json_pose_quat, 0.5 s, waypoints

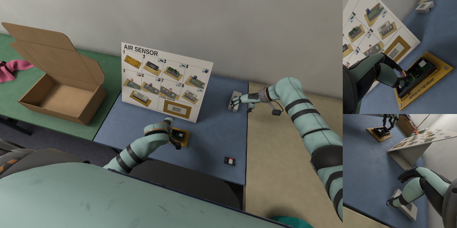R 520 -193 77, 0 0 -100, 12 99 0, 59, tips 13 4 105, 20 76 106, 5 76 105. L 332 105 53, 5 0 -100, -100 0 -5, 8, tips 13 -25 104, 13 -54 105, 5 -38 53. Base. Head 16 59. Camera 60 18 682, 49 14 -86, 28 -96 0
{"right": {"position": [0.520, -0.193, 0.077], "rotation": [0.001, 0.060, 0.998, 0.000], "gripper": 0.059, "thumb": [0.013, 0.004, 0.105], "index": [0.020, 0.076, 0.106], "middle": [0.005, 0.076, 0.105]}, "left": {"position": [0.332, 0.105, 0.053], "rotation": [0.017, -0.707, 0.707, -0.017], "gripper": 0.008, "thumb": [0.013, -0.025, 0.104], "index": [0.013, -0.054, 0.105], "middle": [0.005, -0.038, 0.053]}, "base": [0.000, 0.000, 0.000], "head": [0.279, 1.033]}

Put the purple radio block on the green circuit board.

{"right": {"rotation": [0.001, 0.060, 0.998, -0.001], "thumb": [0.013, 0.003, 0.105]}, "left": {"position": [0.329, 0.106, 0.042], "rotation": [0.017, -0.703, 0.710, -0.016], "gripper": 0.000, "thumb": [0.015, -0.042, 0.099], "index": [0.015, -0.038, 0.099]}, "head": [0.278, 1.032]}
